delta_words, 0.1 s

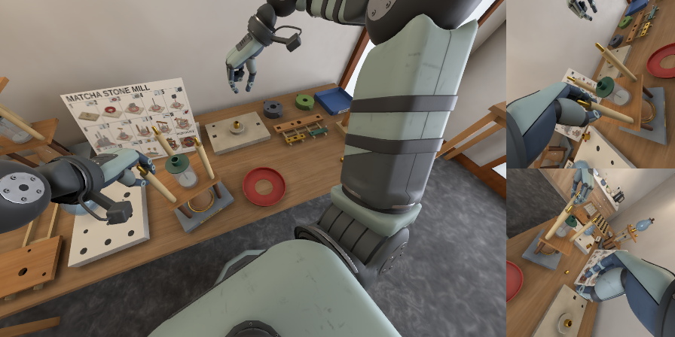R -30 268 429, 0 100 0, -97 0 -26, 10, tips 13 23 105, 13 55 105, 5 36 62, -8 34 55. L -228 314 172, -2 100 8, -4 8 -100, 11, tips 13 -36 104, 18 -61 107, 4 -57 107, -8 -34 55. Base. Head -32 57. Camera 629, 0 84 54, 100 0 0

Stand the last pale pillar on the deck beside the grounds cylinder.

R right 0 close 1t501500500i500499500m500500500r500500499 L down 2 tipaway 0 close 11t499496498i500505499m500503499r500500500 B500500500 E501500
